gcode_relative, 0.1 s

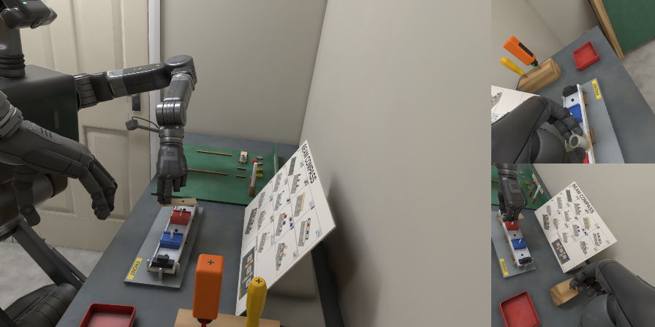R 518 -352 312, 0 0 -100, 64 77 0, 64, tips 14 7 124, 21 86 126, 4 87 126, -13 87 122, -27 89 109. L 458 15 114, -1 0 -100, -50 87 1, 11, tips 15 -33 124, 24 -61 125, 6 -58 125, -10 -43 56, -22 -42 51. Base. Camera 846 -651 593, -23 87 -43, 94 31 11

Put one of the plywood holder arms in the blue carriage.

T1 G91 G1 X0.3 Y-0.2 Z-0.2 A0.0 B0.0 C0.0 S64.0
T2 G91 G1 X3.5 Y-18.8 Z-0.2 A0.0 B0.0 C-3.5 S0.0
T2 M100 (index) -0.6 1.1 -0.9
